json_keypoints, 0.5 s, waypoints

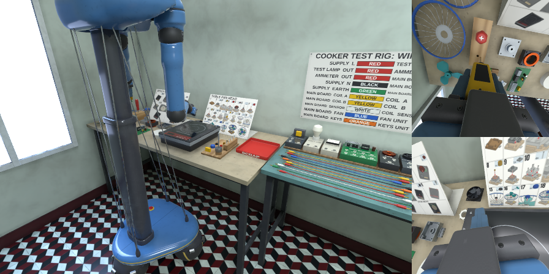R 502 29 160, 80 30 -51, 27 -95 -13, 0. L 413 697 249, -1 0 -100, -1 -100 0, 46. Base. Camera -690 -987 612, 74 56 -38, 60 -80 -2
{"right": {"points": [405.3, -7.4, 221.6, 499.0, 38.2, 161.3, 504.4, 19.1, 158.7]}, "left": {"points": [413.9, 697.7, 368.9, 412.5, 664.1, 249.0, 413.0, 730.4, 248.7]}, "base": [0.0, 0.0, 0.000]}

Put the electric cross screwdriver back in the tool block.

{"right": {"points": [405.2, -8.0, 221.7, 498.9, 37.7, 161.4, 504.4, 18.6, 158.8]}, "left": {"points": [409.8, 709.9, 346.3, 408.4, 682.8, 226.4, 408.9, 736.3, 226.2]}}
